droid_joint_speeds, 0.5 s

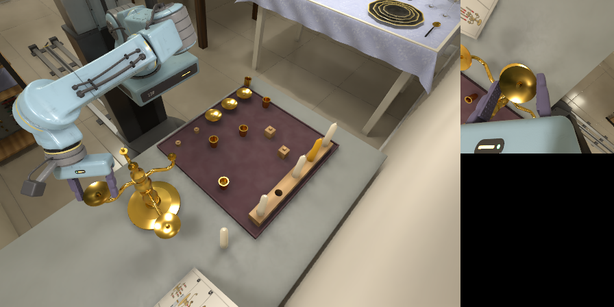R joints 3 68 -85 85 -69 -83 -28, 555 -435 188, 34 -28 -90, -62 -78 1, 60. Torso joints 480. Camera 941 -390 684, -39 42 -82, 72 70 2

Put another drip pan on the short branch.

[-0.01, 0.00, 0.00, 0.01, 0.00, 0.01, -0.01, 0.01, 0.000]
